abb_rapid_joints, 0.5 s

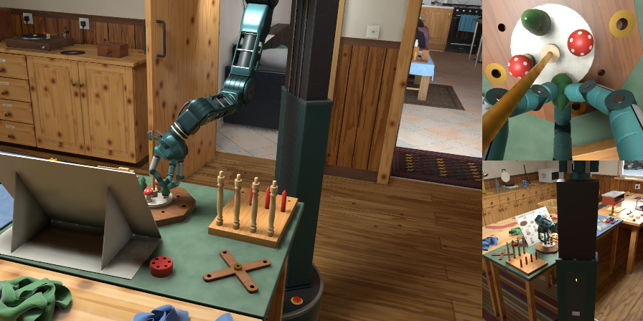R joints -49 21 75 -37 -67 -132, 454 304 876, 11 -8 -99, -99 -9 -10, 10, tips 0 -14 151, 10 6 151, -12 7 151. Torso joints 775. Base. Camera 657 1611 1502, -29 -88 -38, -95 29 5
MoveAbsJ [-48.7,21.4,74.6,-36.6,-66.6,-132.3], vmax, fine, tool0;
g_MoveTo 9.7;
Set_thumb [0.0,-14.0,151.2];
Set_index [9.9,5.7,150.5];
Set_middle [-12.1,7.0,151.2];
Set_torso [775.2];
Set_base [0.0,0.0,0.0];

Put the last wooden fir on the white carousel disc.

MoveAbsJ [-48.6,21.3,73.1,-36.9,-65.2,-131.4], vmax, fine, tool0;
g_MoveTo 0.0;
Set_thumb [-1.0,-2.0,145.2];
Set_index [-3.1,-0.8,142.5];
Set_middle [3.9,-6.0,140.2];
